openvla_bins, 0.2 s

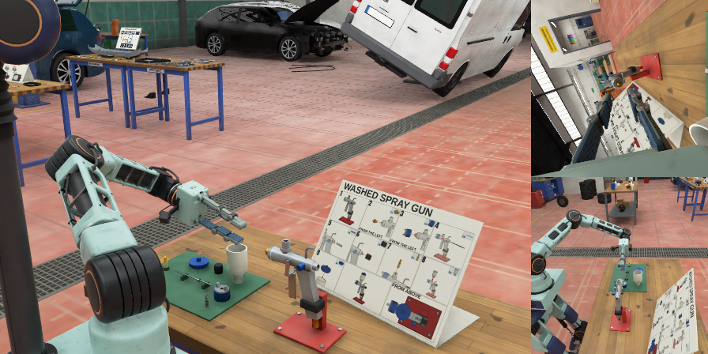R -73 131 1360, 78 42 -46, -19 87 46, 34. Base. Camera 743, 0 -95 -31

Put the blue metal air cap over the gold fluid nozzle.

121 123 132 76 88 175 64 128 128 128
